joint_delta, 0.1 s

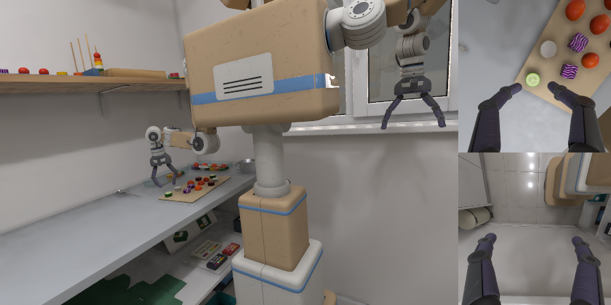R joints -32 128 14 138 -51 5 66, 248 -383 262, 0 0 -100, 0 100 0, 126, tips 0 -74 146, 0 74 147. L joints -6 -8 91 115 50 -110 -8, -29 520 72, 16 6 -99, 65 -76 6, 44, tips 0 31 146, 0 -30 147. Torso joints 692. Base. Camera -714 -370 381, 79 59 -18, 58 -81 -12

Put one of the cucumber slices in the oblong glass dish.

L542510538447514550438501t500501500i500499500 B500500500
